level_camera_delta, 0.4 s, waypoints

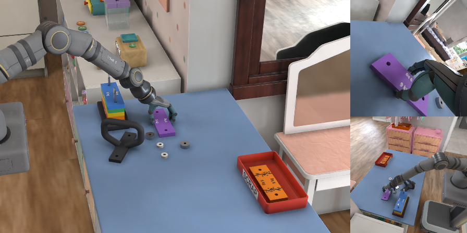R -32 1068 1724, -1 100 0, 96 1 27, 49, tips 13 10 105, 20 71 105, 5 72 105. Base. Camera 1081, 1 52 85, 100 -2 0

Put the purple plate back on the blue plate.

R497462500500500500485t505549479i498473495m499473492 B500500500
